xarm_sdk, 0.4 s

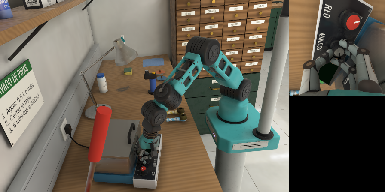R 496 307 78, 20 -5 -98, 96 21 19, 18, tips 0 -13 120, 19 12 124, 0 20 125, -19 -8 116. Camera 468 985 740, 1 -88 -48, -100 4 -9
arm.set_servo_cartesian([495.8, 307.2, 78.0, 169.2, 5.1, 101.5])
arm.set_gripper_position(147)
arm.move_thumb(0.0, -13.3, 119.6)
arm.move_index(19.3, 11.6, 123.7)
arm.move_middle(0.0, 19.8, 124.9)
arm.move_ring(-19.3, -8.1, 116.1)

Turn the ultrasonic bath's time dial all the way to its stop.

arm.set_servo_cartesian([496.9, 307.7, 77.9, 168.9, 5.1, 101.2])
arm.set_gripper_position(173)
arm.move_thumb(0.0, -14.6, 118.6)
arm.move_index(19.3, 13.6, 123.8)
arm.move_middle(0.0, 21.5, 125.0)
arm.move_ring(-19.3, -5.7, 117.1)
